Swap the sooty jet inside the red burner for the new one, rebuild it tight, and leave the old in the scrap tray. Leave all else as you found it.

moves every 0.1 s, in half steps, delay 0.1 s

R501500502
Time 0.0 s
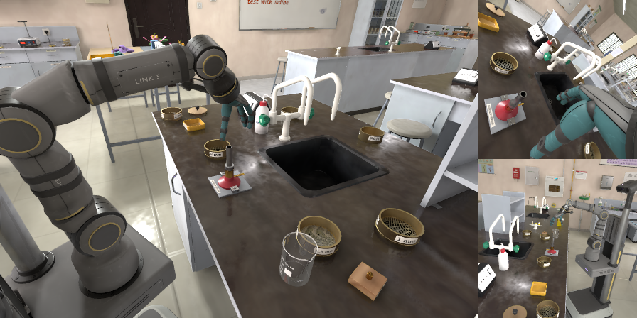C531 R494565395500600500562500579080t513490603i520589604m505590605e412537338

hold
Ri501500500
Rm501500500
Ri502500500m502500500
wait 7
Re499490498
R502502499e497482497
Re496472495
Re495468494
R501502502e495462494
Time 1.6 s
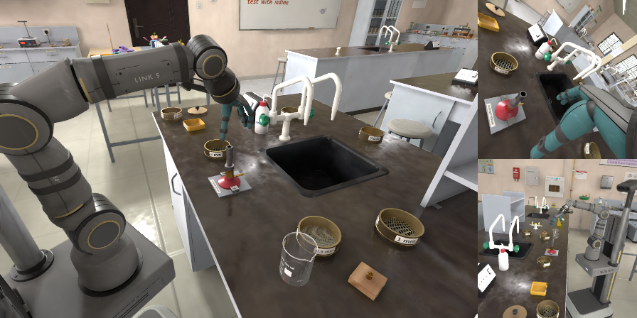C531 R494565394500600500562500579080t513490603i520589604m505590605e412535337

Re495458494
Re495452494
Re496448495
Re496446495
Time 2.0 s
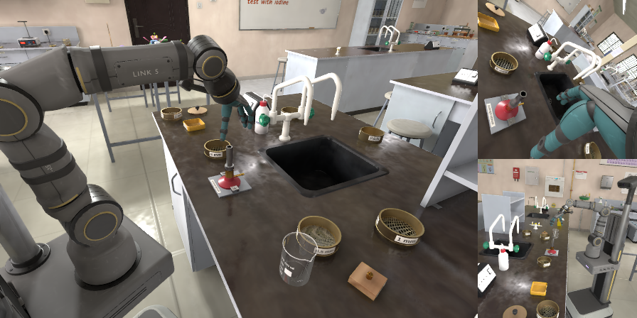C531 R494566395500600500562500579080t513490603i520589604m505590605e411529336

Re497444497
Re500444497
Re502444499
Re502444499
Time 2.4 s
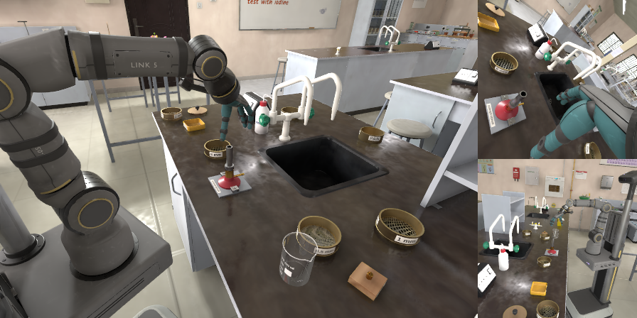C531 R494566395500600500562500579080t513490603i520589604m505590605e410520336

Re503444500
Re504444502
Re505444503
Re505444503
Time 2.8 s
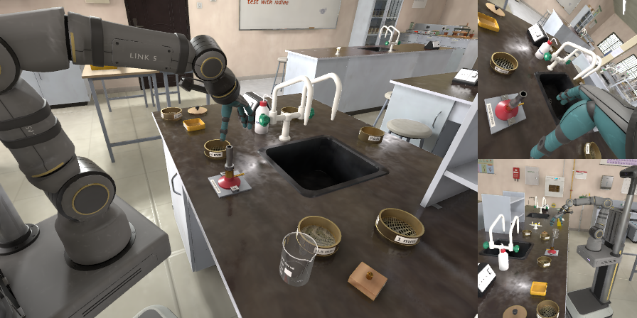C531 R494566395500600500562500579080t513490603i520589604m505590605e411509336

R502498499e507448505
Re505456503
Re505464503
R501498502e505472503
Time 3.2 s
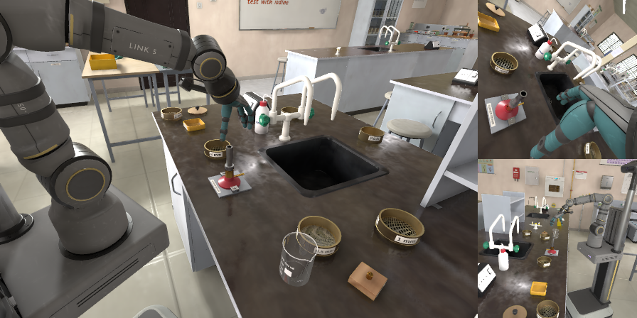C531 R494566394500600500562500579080t513490603i520589604m505590605e412503336

Re504478502
hold
hold
hold
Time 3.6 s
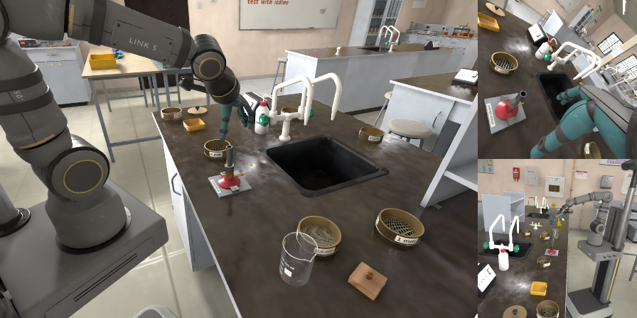C531 R494565394500600500562500579080t513490603i520589604m505590605e413499337

hold
R501506510498516501500t500504501i500492501m500495500
R500512521498532501500t500510501i500487501m500489500
R495524538498544501500t500511501i500486501m500488500
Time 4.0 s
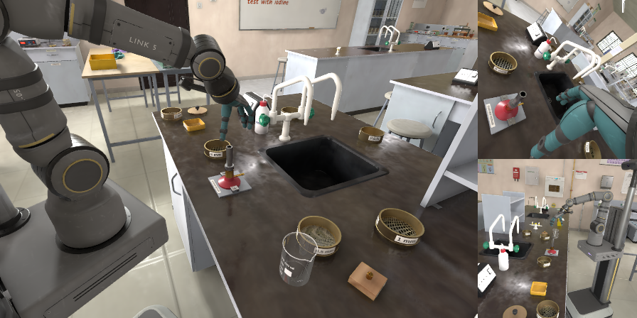C531 R494566395500600500565500576080t513492604i520584605m505587605e413499337

R494534555500548500500t500513500i500489500m500488500
R491546570500550500500t500511500i500489500m500488500
R487554581500550500500t500511500i500491500m500488500
R487552581502550499500t500505500i500496500m500495500
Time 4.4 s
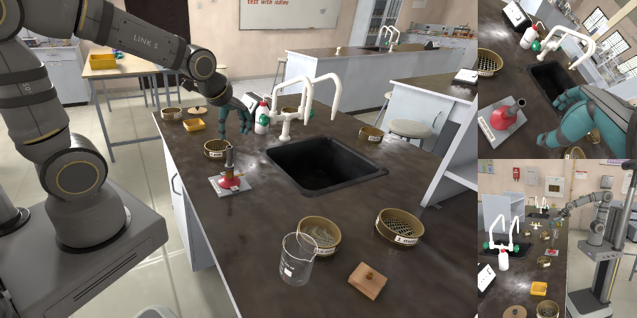C531 R492573405499600498584501554048t513508605i520567606m505570605e414498345

R488548576502550499500t500504500i500498500m500496500
R492538562503552500500t500499500i500499500m500499500
R494526546502550499500t501511499i500493499m500493499
R499514527503536497500t500501500i500499500m500499500
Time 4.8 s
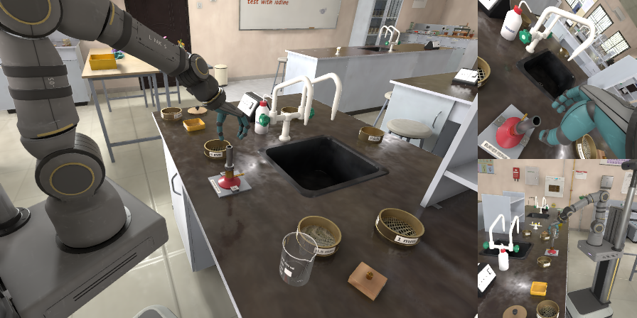C531 R490580415499600499596502529040t513512605i520564605m505565605e420498353

R502506514t500509499i500496499m500495499
Rt499498500i500503500m500502500
R501500502
hold
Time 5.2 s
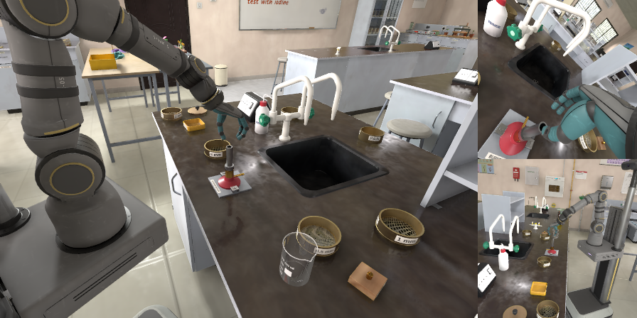C531 R490580417500600500598500521034t513516604i520563605m505563605e422498354

hold
R499508496500516500500t500501500
R498518494500532500500t501506500i500497500m500498500
R495532491500544500500t500501500i500499500m500499500
R495542491500548500500
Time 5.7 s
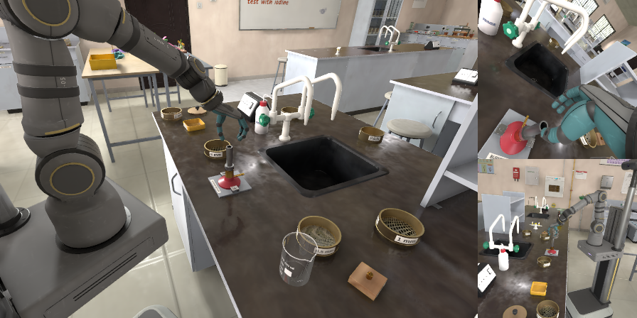C531 R490582417500600500599500514036t513515604i520564605m505565605e422498355

R498550491500550500500
R499550496500552500500
R502546499500552500500
R500536500500554500500
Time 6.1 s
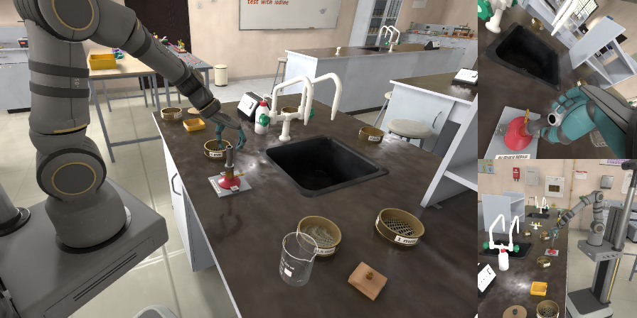C531 R489590416500600500599500484036t513515604i520564605m505564605e430500361

R502522499500572500500
R502512499500592500500
R500504500500608500500
R500502500497614500500
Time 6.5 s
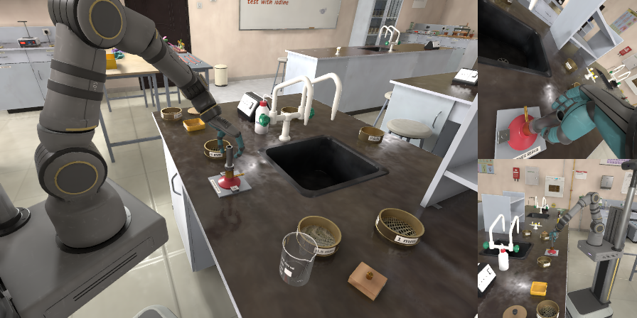C531 R489593415500600501584501446036t513515604i520564605m505564605e437505369

R497500500497618500500
R499500498497612500500e554548549
R497500500498582501500
hold
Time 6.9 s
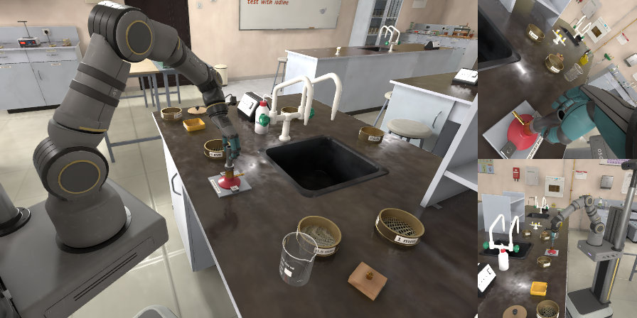C531 R489593416500600500542500409036t513515604i520564605m505564605e443510376

R500500500500518500500
R502500499500506500500
hold
hold
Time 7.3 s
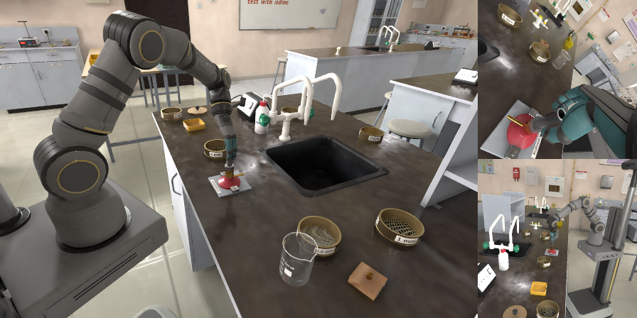C531 R489594416500600500523500403036t513515604i520564605m505564605e446513378

R502498499t500502500i500498500m500498500
R500498497t500508500i500492500m500492500
Rt500511500i500488500m500489500
R500500497500498500500t500511500i500488500m500489500
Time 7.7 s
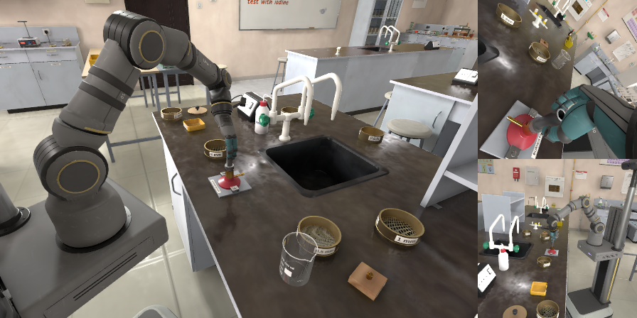C531 R489594415500600500523500403027t513519604i520559605m505559605e446513378

R500500500500484500500t500502500i500499500m500499500
R502500499500466500500t501506498i499499499m500499499
R502498499500444500500t501513496i499497498m500497498
R502498499500426500500t502517494i499493497m500493497
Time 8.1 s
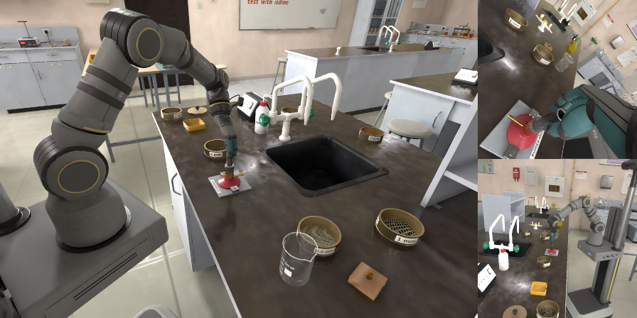C531 R489594415500600500533500406016t513525604i519553605m505554605e446512377

R503498497500414500500m500495498
R502498496500404500500t500517494i499493498m500494498
R503498497500388500500
R505498496500370500500
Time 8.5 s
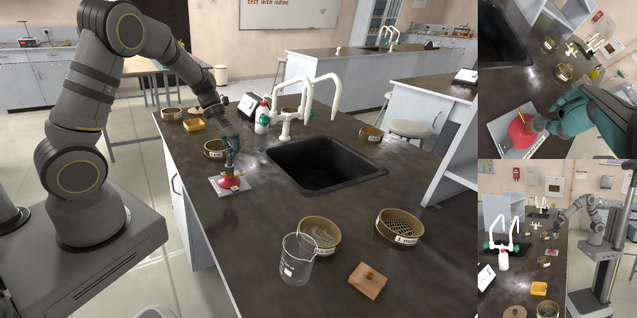C531 R489594416500600500572500430012t516527604i519551604m505551604e440507372

R504498499500356500500t497516494
R503498497500354500500t495516494
R502498496500370500500
R500498494500392500500
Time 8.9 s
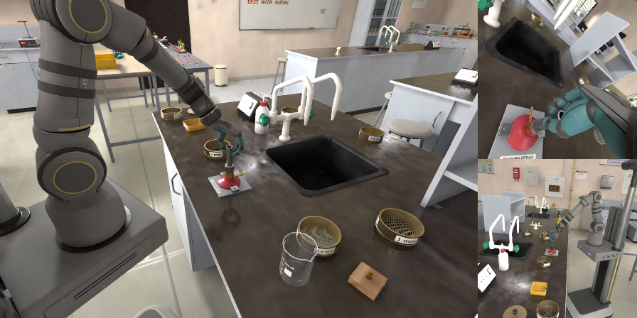C531 R489594416499600500600501498008t519529603i519549604m505550604e431500362

R502498493500408500500t490512495i500497499m500495498
R502498493502418499500t494513496i500495499m500494498
R504498492502430499500
R505498493502442499500
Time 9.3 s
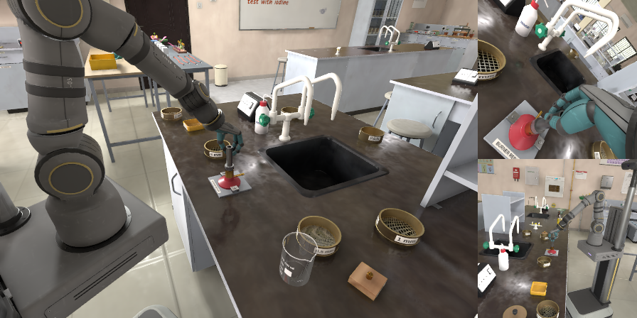C531 R488594416499600499585502552001t523536601i520548604m505551604e425498355

R506498495502452499500i499494498m499492497
R506498495502456499500
R506498495502456499500
R507498496502454499500e524504485
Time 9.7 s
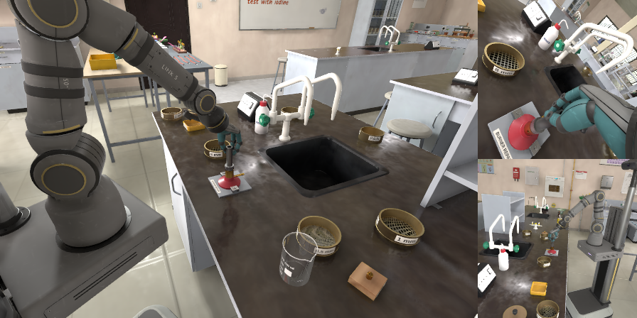C531 R488594416500600499572501570000t524538601i520549604m504550604e426498355

R507498496501444502500e539506478
R506496498501418502500
R504496499504390502500
R506494498506368500500t490506498i499492498m501492498
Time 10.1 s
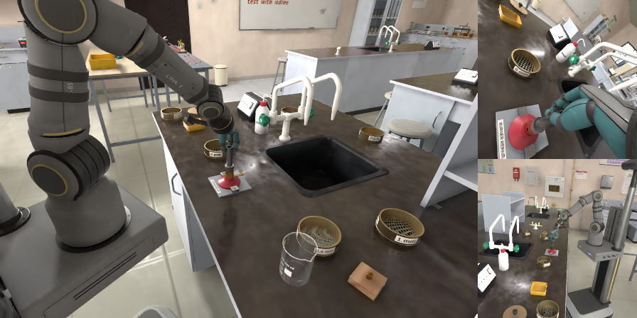C531 R488594416500600497544502590000t524540600i520548604m504550604e431499352

R506494498506356500500
R509494495504350502500
R510496497501348502500m500493497
R512498495501348502500t491503499i499496499m499495498
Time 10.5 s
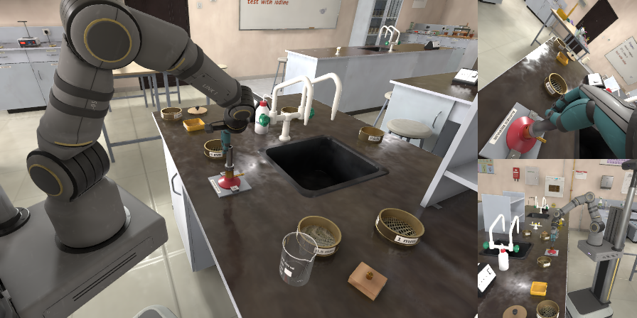C531 R487593416501600500468500595000t524539601i520546604m506547604e448505346

R513500497500348500500t490500501i499497499m499497499
R515500496498348501500t489497502i499498500m500499500
R513502500498348501500t489496502
R510502502497348500500t489495502i500499500m500498500
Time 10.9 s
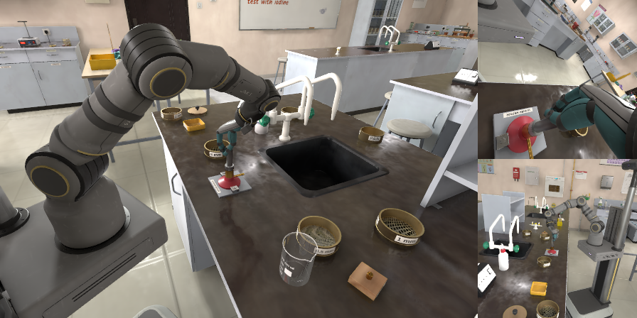C531 R488593415501600501409501541000t525538602i519547605m505548605e464517350

R508502504497348500500m500498499
R507502505497348500500t489495502i500499500
R505500506498358501500m500498499
R502500506498398501500
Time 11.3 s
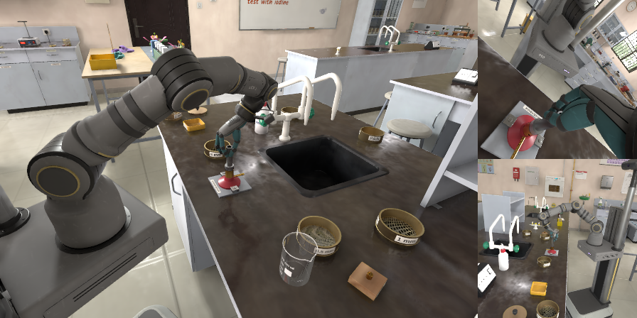C531 R489593415501600501408501461001t523536603i520548606m505550606e470527363

R501498507498442501500t490496501i500499499
Rt490495501
hold
hold
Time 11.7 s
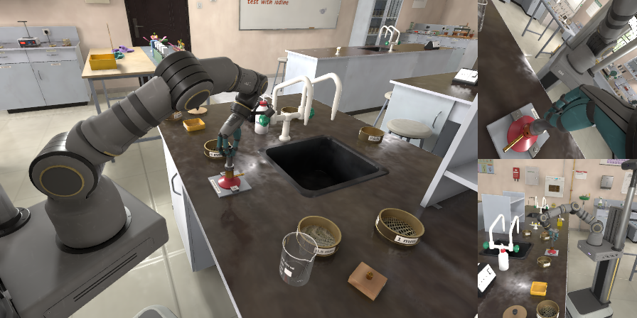C531 R489593414500600500427500432001t523535603i520547605m505551606e469529368

hold
R498500507500502500500t493497501i500501500m500498499
R498500507500508500500t498499501i500500501m500499500
R498500507500522500500t500499500i500501500m500501500
R498500507500538500500t499498500i500501500m500501500
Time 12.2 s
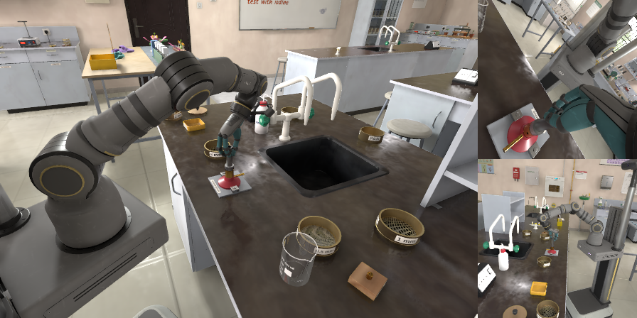C531 R489593415500600500426500433002t523535603i520548605m505551606e469529368

R500500506500560500500t498497500i500502499m500502499
R498500504500582500500t498496501i500502500m500503500
R500500503500608500500t495490502i500507500m500506500
R498498504500630500500t491483502i500511499m500507499
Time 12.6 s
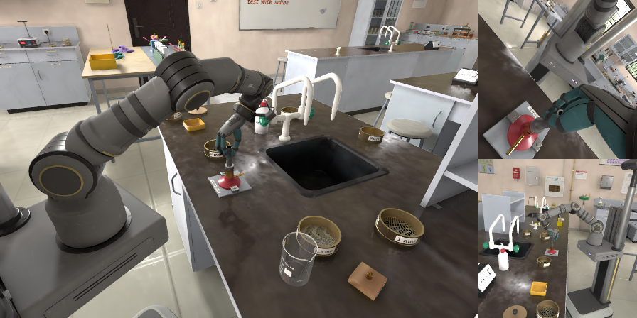C531 R489593415501600500408501461007t525533602i520551605m505554606e470528364

R500498503501644502500t488481501i499510499e482452416
R501498502501650502500t487484500i500505500
R501498502501652502500t495496500m500501500
R501498502501652502500t499502500
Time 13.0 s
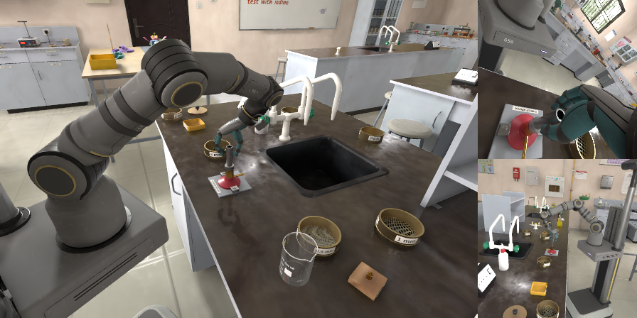C531 R489593416501600500404501526032t514516604i520561605m505560605e468522354

R503498500500652500500t502505500i500499500
R504500499500654500500
R504500499500654500500
R505502496500652500500
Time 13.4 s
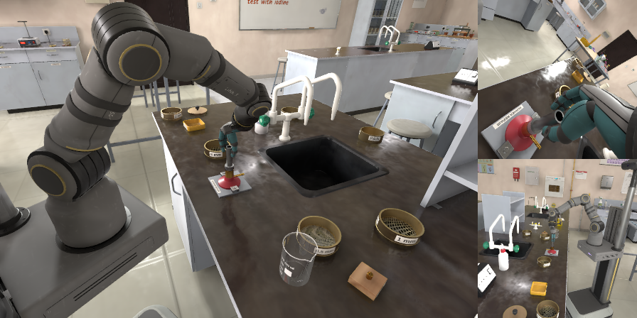C531 R489593416501600500454501589030t513518604i520560605m505561605e454509346

R505502496500642500500
R505504493500634500500
R503502495500614500500
R503500497500588500500
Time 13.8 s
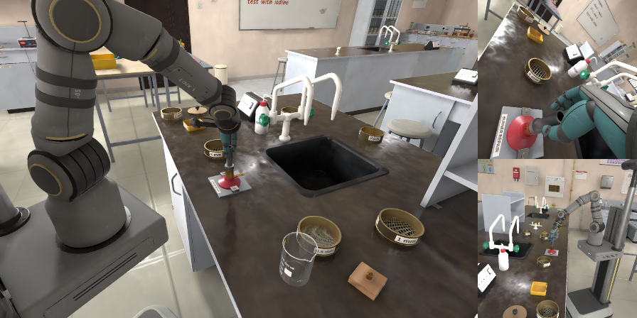C531 R489593416499600499532501595029t513518604i520560605m505561605e435500350

R503498500502564499500
R503496503502552499500
R501498502502546499500
R501498502502544499500
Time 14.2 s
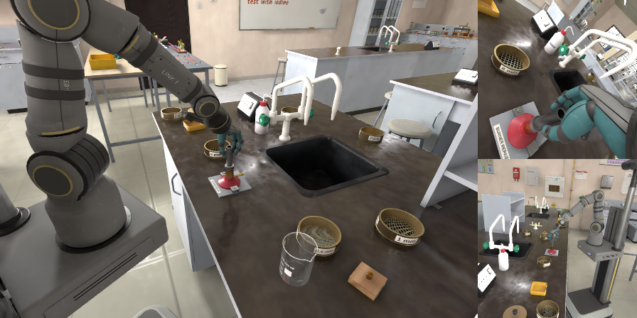C531 R489593415499600499571501571029t513518604i520560605m505561605e426498354

R503498500502544499500
R503498500500554500500
R504498499500570500500
R506496500500584497500
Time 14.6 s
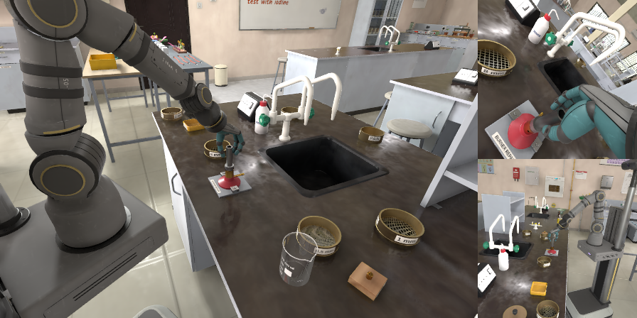C531 R488594415498600499586502550029t513518604i520560605m505561605e426499355

R507496499500600497500
R506496500500620497500
R503498500500636497500
R502498499499646498500
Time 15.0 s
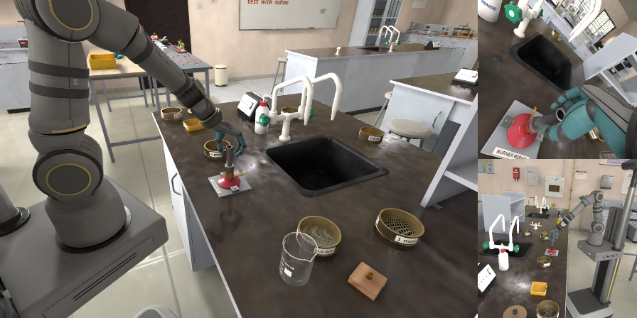C531 R489593415499600500600501506029t513518604i520560605m505561605e429499359

R499500498497650497500
R497500497497652500500
R497500497497652500500
R497500497497652500500
